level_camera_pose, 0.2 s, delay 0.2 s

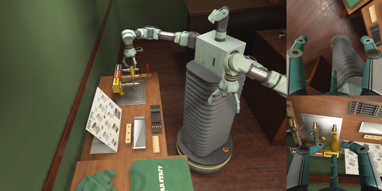R -160 841 1360, 0 100 0, -39 0 -92, 42, tips 0 -29 146, 25 14 146, -25 14 146. L 371 753 796, 0 100 0, -100 0 4, 142, tips 0 82 147, 71 -41 147, -71 -41 147. Base. Camera 1204, -5 65 76, 100 8 0
R460710590500600500461500408042t500500500i500500500m500500500 L593688449500600500400500504142t500500500i500500500m500500500 B500500500

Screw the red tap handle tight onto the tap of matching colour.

R464704603500600500490500400043
